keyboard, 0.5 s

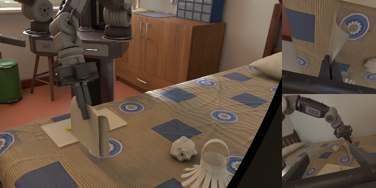R -435 236 901, 96 7 -27, -27 11 -96, 110. L -135 359 676, 30 86 -41, 80 0 59, 2. Camera 1112, 2 39 92, 100 -4 0

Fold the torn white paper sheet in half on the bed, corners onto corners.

L> d23 s4 i4 e9 l6 z3
